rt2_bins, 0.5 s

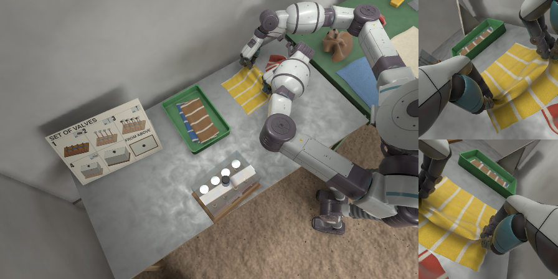R 748 -455 62, 0 1 -100, 64 77 0, 0, tips 23 46 154, 33 61 154, 6 58 152. L 615 -330 65, 1 1 -100, -79 -62 -1, 0, tips 19 -47 154, 25 -65 155, 4 -61 155. Base. Camera 611 542 1268, 17 -39 -91, -96 -27 -6

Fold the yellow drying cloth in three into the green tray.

0 141 145 154 133 125 126 255 128 128 128 128 128 128 128 128 128 142 146 154 122 116 125 254 128 128 128 128 128 128 128 128 128 128 128 128
